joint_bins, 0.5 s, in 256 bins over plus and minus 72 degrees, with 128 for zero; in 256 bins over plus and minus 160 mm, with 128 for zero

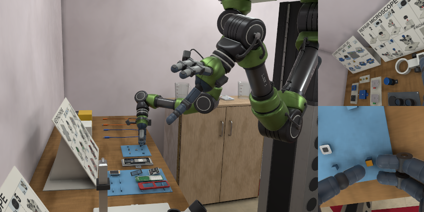R joints 52 10 82 42 -109 72, 398 -501 13, 3 7 -100, -44 -90 -7, 12, tips 0 -15 130, 12 14 131, -12 14 131. L joints 16 29 116 20 -112 30, 703 348 432, 90 24 -37, -19 -55 -81, 126, tips 0 75 145, 12 -74 147, -12 -74 147. Torso joints 720. Base. Camera 1049 942 557, -45 -87 -21, -89 45 3

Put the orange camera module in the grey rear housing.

128 128 128 128 128 128 3 128 132 128 128 124 128 128 124 128 128 128 128 128 128 128 255 128 128 128 128 128 128 128 128 128 128 128 128 128
